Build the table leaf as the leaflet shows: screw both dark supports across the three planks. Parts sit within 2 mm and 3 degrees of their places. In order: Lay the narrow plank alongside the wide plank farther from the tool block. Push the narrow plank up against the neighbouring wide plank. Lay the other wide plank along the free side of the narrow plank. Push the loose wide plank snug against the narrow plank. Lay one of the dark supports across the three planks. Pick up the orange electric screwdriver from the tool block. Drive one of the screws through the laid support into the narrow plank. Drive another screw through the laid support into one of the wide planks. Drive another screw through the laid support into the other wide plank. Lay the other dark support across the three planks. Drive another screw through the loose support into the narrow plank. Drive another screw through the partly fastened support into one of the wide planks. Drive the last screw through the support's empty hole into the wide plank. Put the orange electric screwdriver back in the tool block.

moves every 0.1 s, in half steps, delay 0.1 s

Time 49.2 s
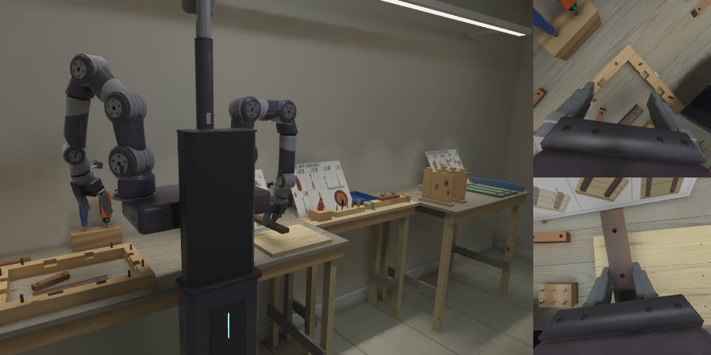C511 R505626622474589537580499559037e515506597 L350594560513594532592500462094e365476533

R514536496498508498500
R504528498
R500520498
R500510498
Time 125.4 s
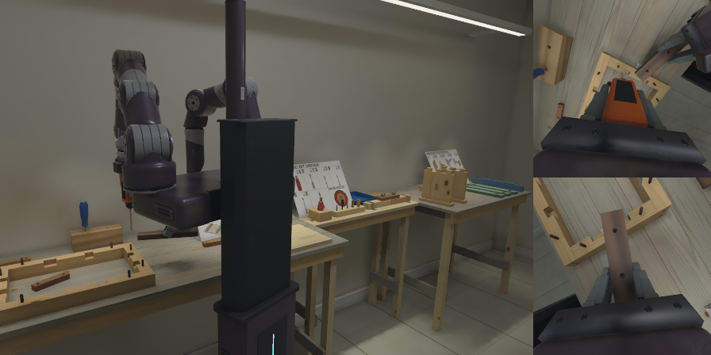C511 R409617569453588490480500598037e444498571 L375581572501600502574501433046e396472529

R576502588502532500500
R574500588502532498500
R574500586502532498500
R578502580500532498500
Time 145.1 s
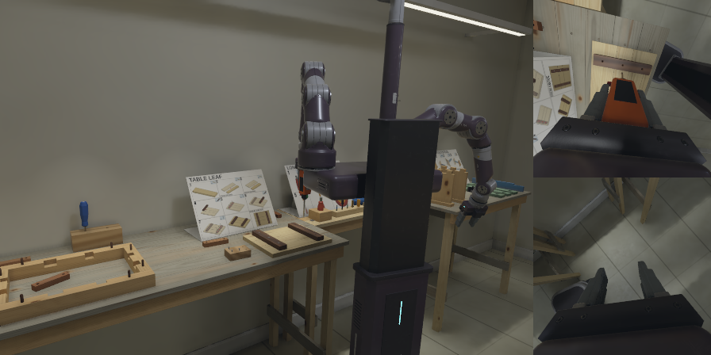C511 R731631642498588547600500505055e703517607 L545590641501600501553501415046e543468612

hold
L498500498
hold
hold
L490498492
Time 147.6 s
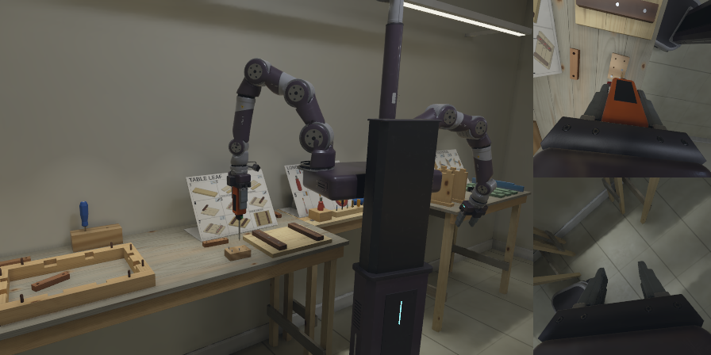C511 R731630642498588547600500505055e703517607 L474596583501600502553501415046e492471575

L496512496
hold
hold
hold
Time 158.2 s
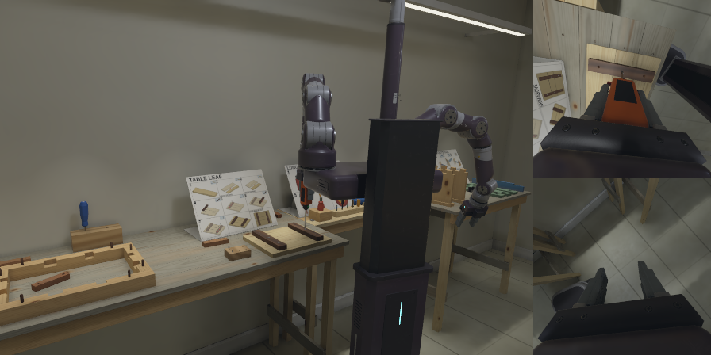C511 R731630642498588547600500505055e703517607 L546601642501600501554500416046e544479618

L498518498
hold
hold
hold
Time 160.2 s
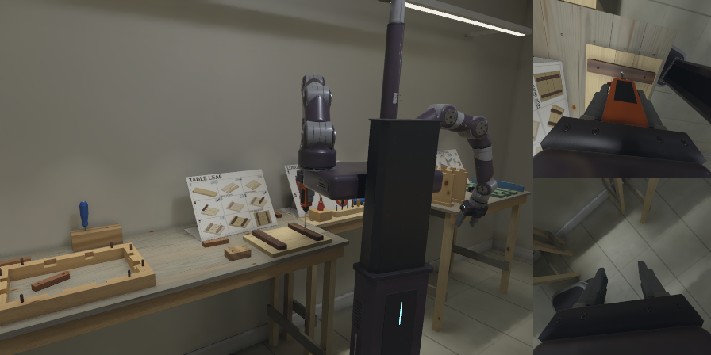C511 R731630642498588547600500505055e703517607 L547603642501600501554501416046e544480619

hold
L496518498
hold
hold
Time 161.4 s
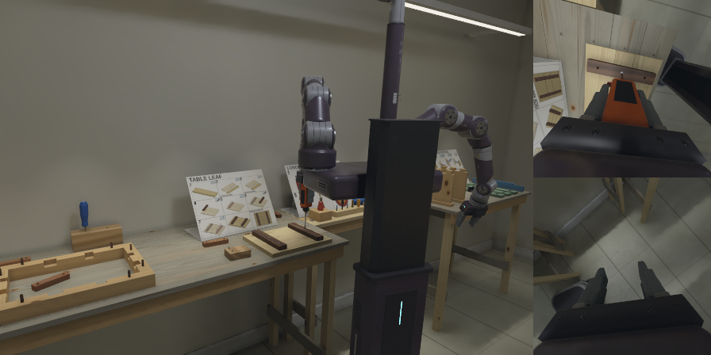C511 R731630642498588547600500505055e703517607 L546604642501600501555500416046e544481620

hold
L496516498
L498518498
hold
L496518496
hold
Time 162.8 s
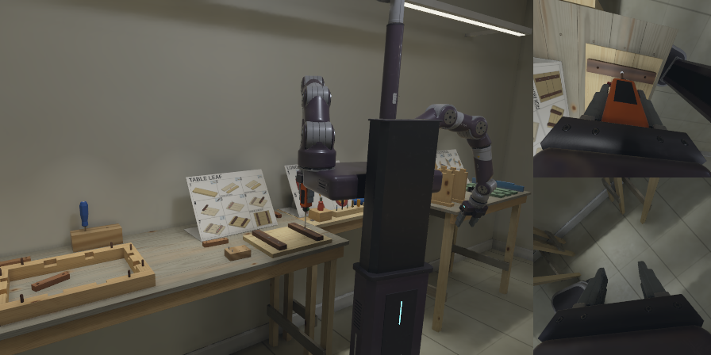C511 R731630642498588547600500505055e703517607 L546604642501600501554500416046e544481619

L476460484
L463460473
L443470459
L423480448
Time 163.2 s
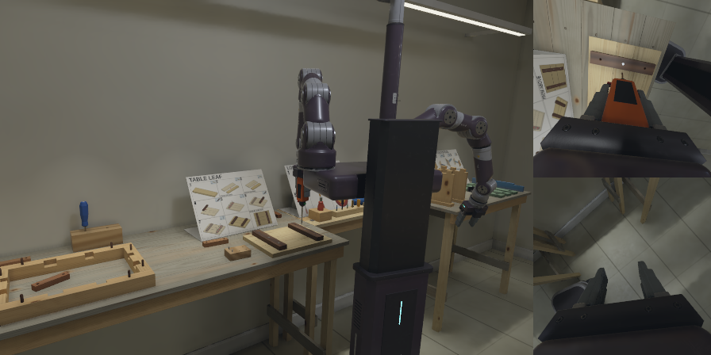C511 R731630642498588547600500505055e703517607 L540596638501600501553501415046e541474615

L411490442
L405494438
L405496436
L405496434498502502500
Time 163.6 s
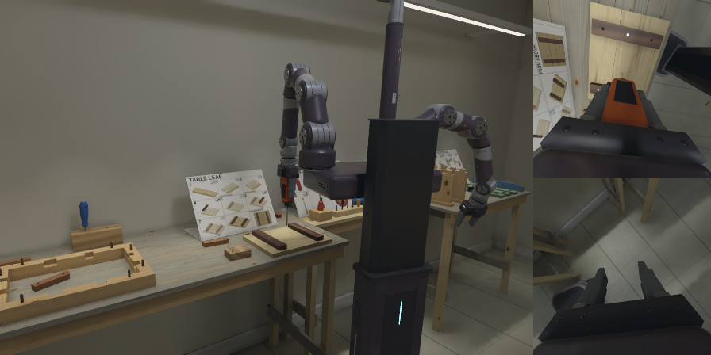C511 R731630642498588547600500505055e703517607 L521594625502600501553500415046e528470608

L405498432
L405496434
L405498434
L403498434
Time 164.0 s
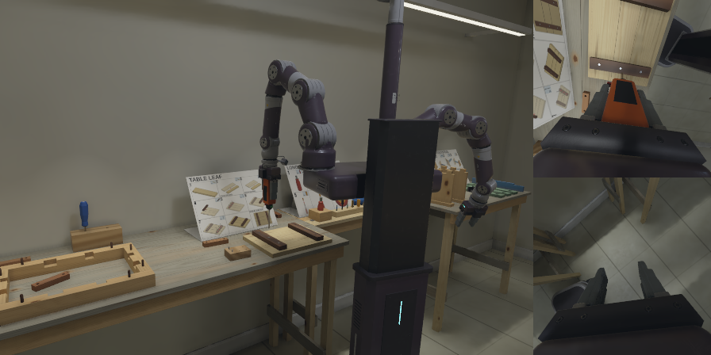C511 R731630642498588547600500505055e703517607 L501593612502600501553500415046e513469598

L403496436
L403496436
L405498436498502502500
L407498438
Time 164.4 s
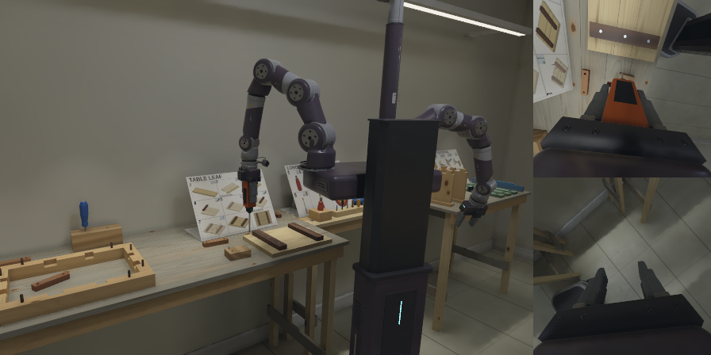C511 R731630642498588547600500505055e703517607 L481593598502600501552500415046e500470587

L417504444
L431512455
L453518469
L470520481500500500500
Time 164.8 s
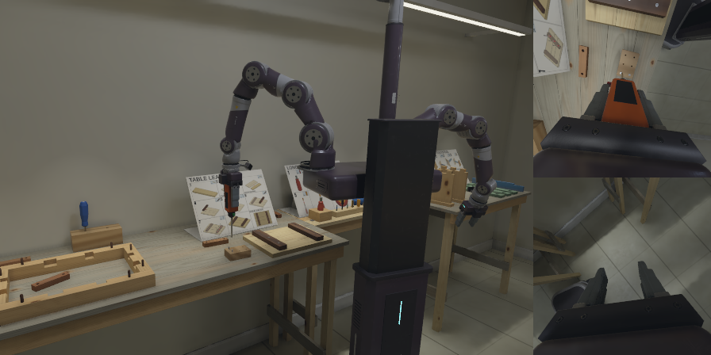C511 R731630642498588547600500505055e703517607 L465595587501600501552500415046e490473578

L486518490
L496512496
L498506500
hold
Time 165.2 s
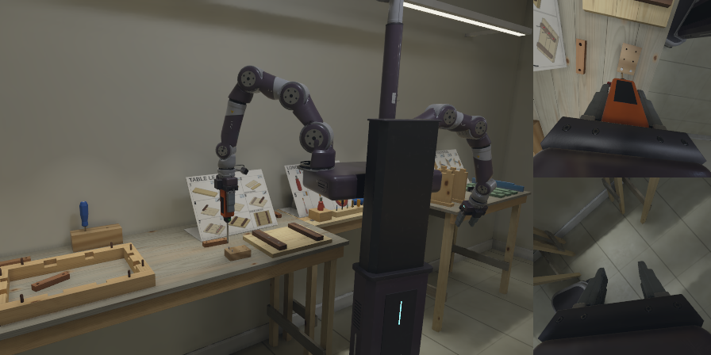C511 R731630642498588547600500505055e703517607 L462599585502600501552500415046e486477576

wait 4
L500498500
hold
hold
L504502502
L506506502500498502500
L506510504
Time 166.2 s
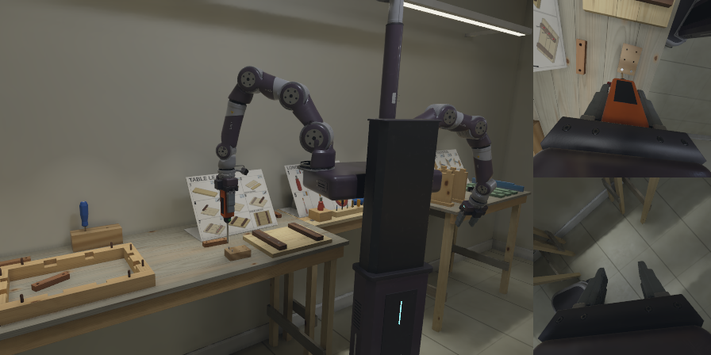C511 R731630642498588547600500505055e703517607 L463600586502600501552500415046e486478577

L506514504500498500500
L502516502
L500514500
L500512498
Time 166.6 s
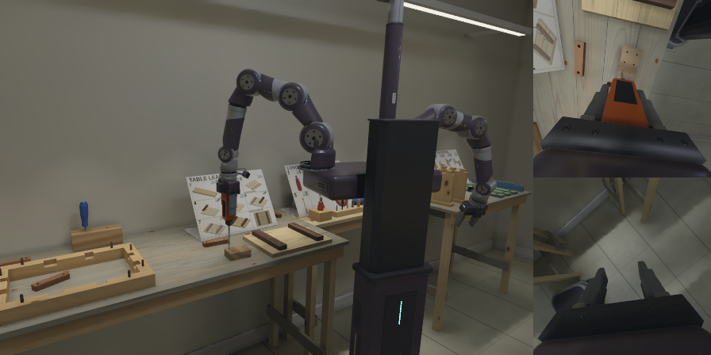C511 R731630642498588547600500505055e703517607 L464603587501600501553500415046e485480578

L500510498
L500508498
hold
hold
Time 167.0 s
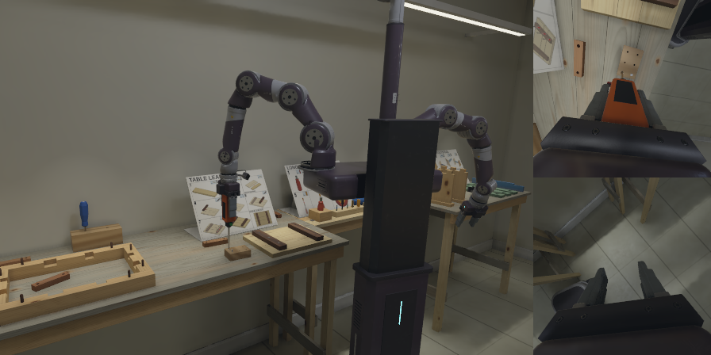C511 R731631642498588547600500505055e703517607 L464604586500600501553500415046e484481578

hold
L498506500
L498500498
L500492498
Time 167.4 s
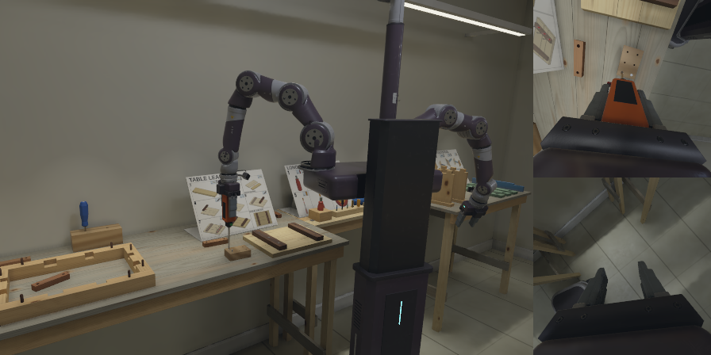C511 R731631642498588547600500505055e703517607 L464604587501600501553500415046e484481578

L498482500
L498472500
L500466500
L500464500
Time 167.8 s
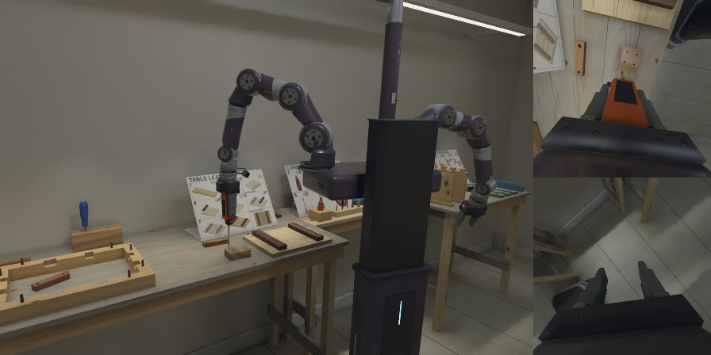C511 R731630642498588547600500505055e703517607 L464601586501600501553500415046e486479578

L500462500
L500458500
L504456504
L526466525
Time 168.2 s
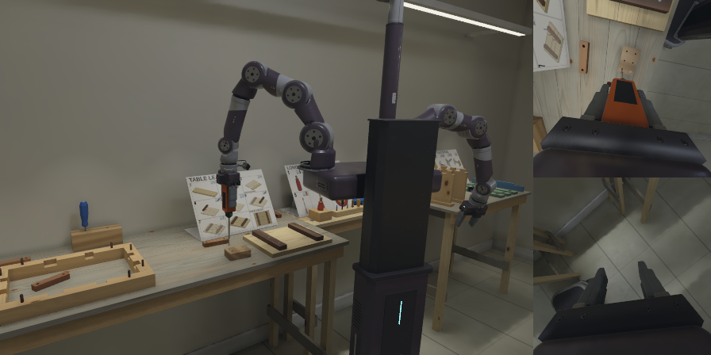C511 R731630642498588547600500505055e703517607 L464593587501600501553500415046e490473576

L549478547
L565488563
L575492574
L580494578
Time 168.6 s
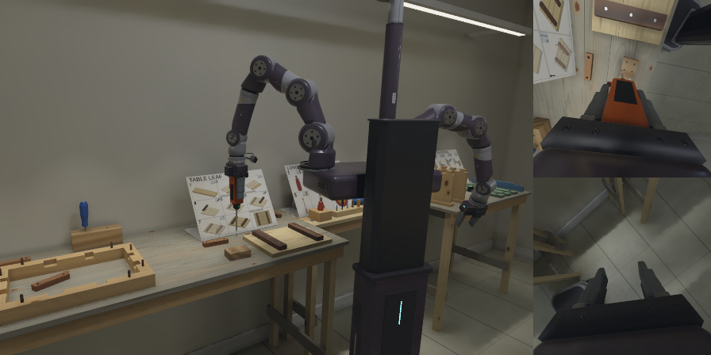C511 R731630642498588547600500505055e703517607 L473588596500600500553500415046e498468581

L582496578
L580496578
L580496578
L580496578
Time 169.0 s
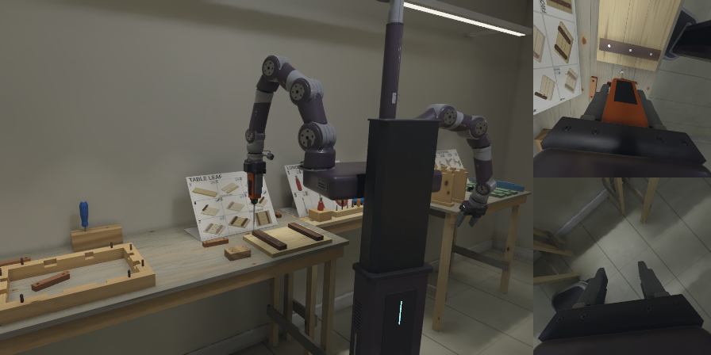C511 R731630642498588547600500505055e703517607 L490587613500600500553500415046e509466592

L580496578
L578496578
L578496576
L580496578
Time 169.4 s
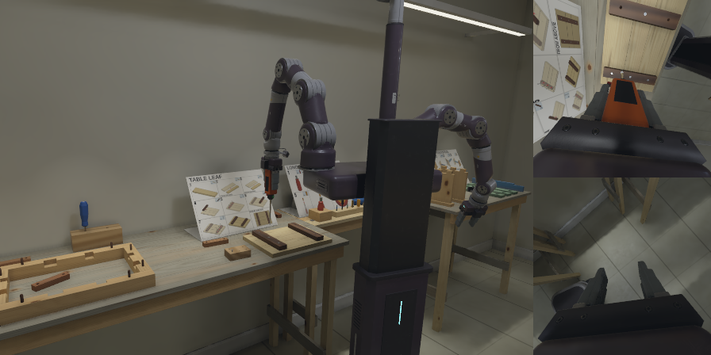C511 R731630642498588547600500505055e703517607 L508587630500600500553500415046e520467602

L580496578
L578496578
L576498576
L561508559
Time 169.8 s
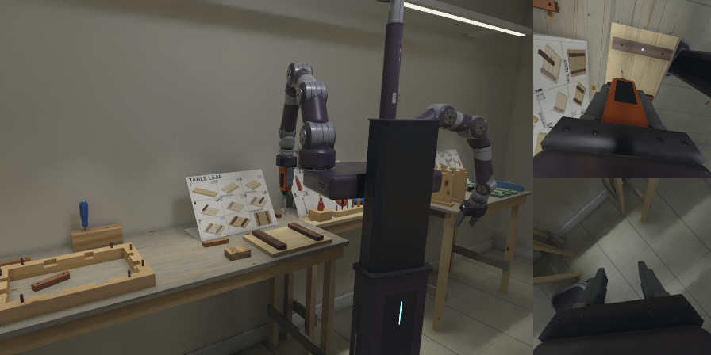C511 R731630642498588547600500505055e703517607 L525586647500600500553500415046e531470610

L541520539
L520526518
L504522504
L500512498
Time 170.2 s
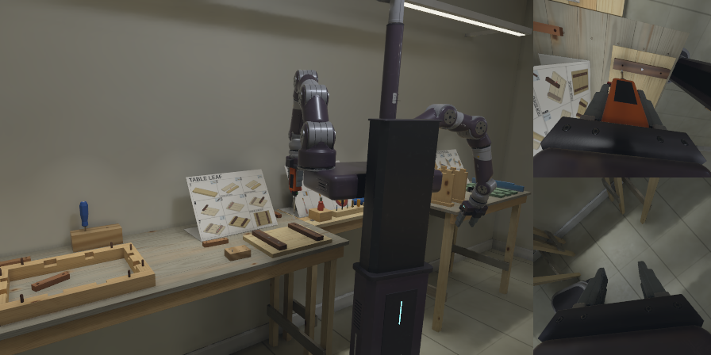C511 R731631642498588547600500505055e703517607 L535590657501600500553500415046e537476617

hold
hold
L498498498
L498498498
hold
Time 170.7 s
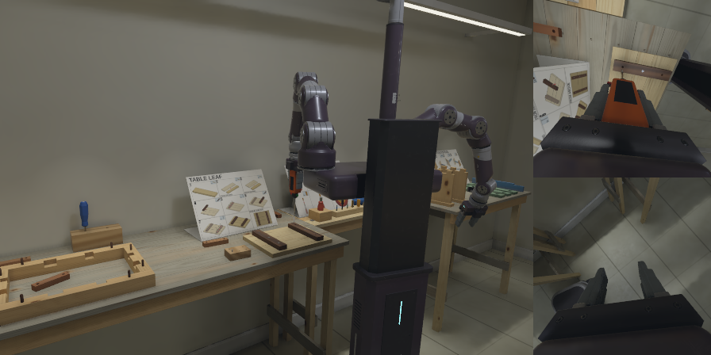C511 R731631642498588547600500505055e703517607 L535592657501600501553500415046e537477618

L500500498
L502502498502498500500
L504504498
L504504500
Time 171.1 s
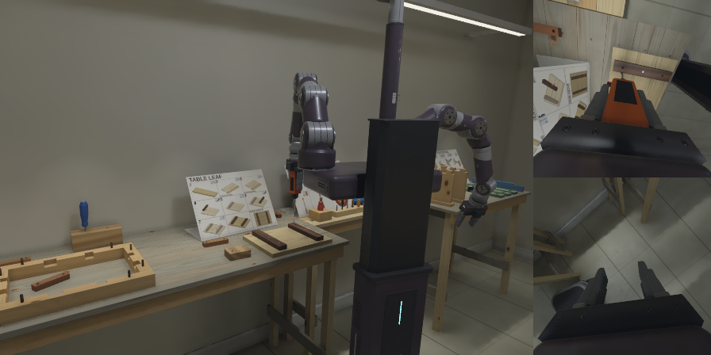C511 R731630642498588547600500505055e703517607 L536593657501600501554501416046e537478618

L504506500
L502506498
L500506498
L498504498
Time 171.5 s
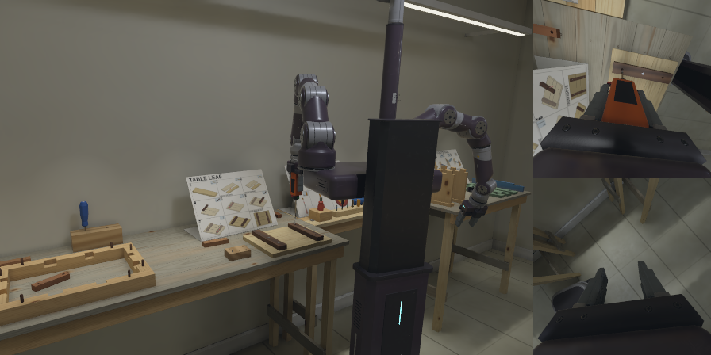C511 R731630642498588547600500505055e703517607 L537595657501600501554501416046e538479619

L498504498
L498504498
L500504498
L500506498
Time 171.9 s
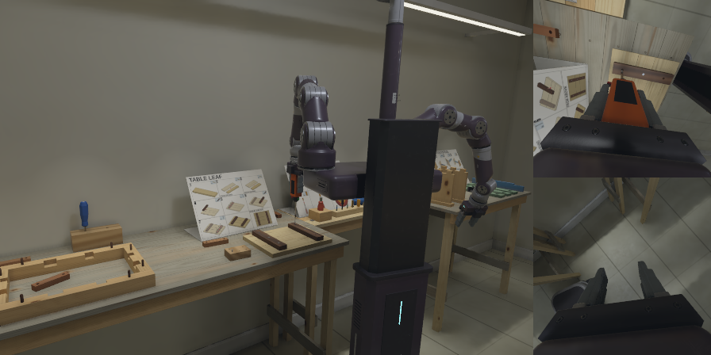C511 R731630642498588547600500505055e703517607 L536597657501600501554501416046e538480620

L498506496
L498506496
L498506496
L498504498
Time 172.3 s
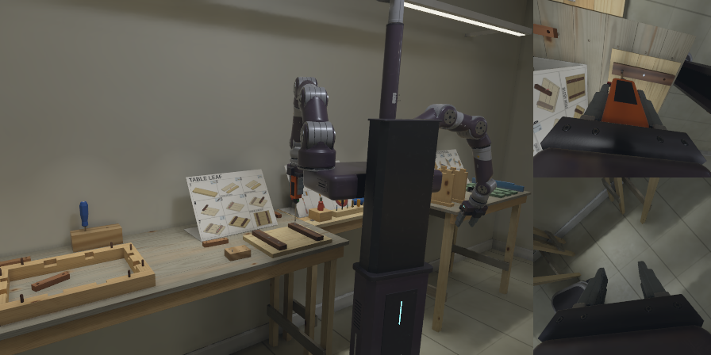C511 R731630642498588547600500505055e703517607 L537599657501600501554501416046e538482621

hold
hold
hold
hold
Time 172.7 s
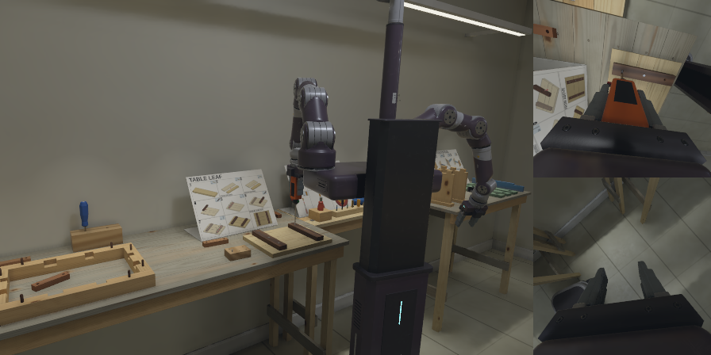C511 R731630642498588547600500505055e703517607 L536600657501600501554501416046e538483621

hold
L498496496
hold
hold
hold
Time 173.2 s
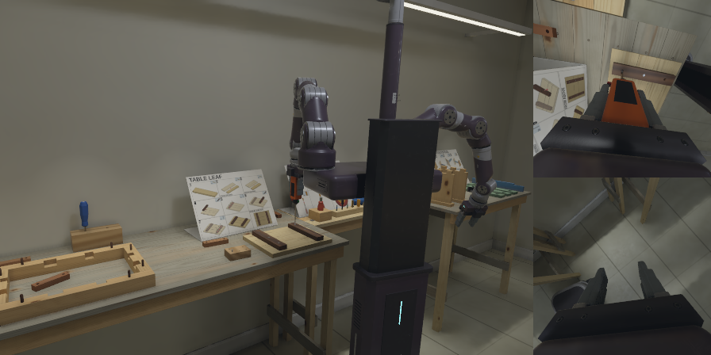C511 R731630642498588547600500505055e703517607 L536599657501600501554501416046e538482621

L498500496
L498506496
L500510498
L498510498
